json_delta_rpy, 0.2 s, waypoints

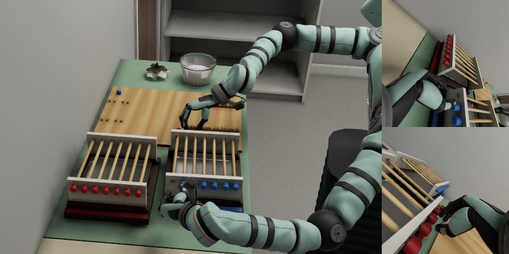R 598 162 90, 18 23 -96, 93 27 24, 14, tips 13 26 105, 20 53 105, 6 53 105. L 567 450 98, 18 -98 -10, -79 -20 58, 12, tips 12 -22 105, 13 -56 105, 6 -37 62. Base. Camera 328 1361 890, 19 -82 -54, -97 -25 4

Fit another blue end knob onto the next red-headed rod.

{"right": {"position": {"x": 0.1, "y": 0.1, "z": -0.1}, "index": {"index_x": -1.0, "index_y": 0.0, "index_z": 0.0}, "middle": {"middle_x": 0.0, "middle_y": 0.1, "middle_z": 0.0}}, "left": {"position": {"x": 12.8, "y": 7.2, "z": 9.2}, "rotation": {"roll": 7.4, "pitch": -4.3, "yaw": -2.8}, "thumb": {"thumb_x": 0.1, "thumb_y": -0.1, "thumb_z": 0.0}, "index": {"index_x": 0.0, "index_y": 0.1, "index_z": 0.0}, "middle": {"middle_x": 0.0, "middle_y": -0.1, "middle_z": 0.3}}, "base": {"forward": 0.1, "left": 0.0, "turn_left": 0.0}}
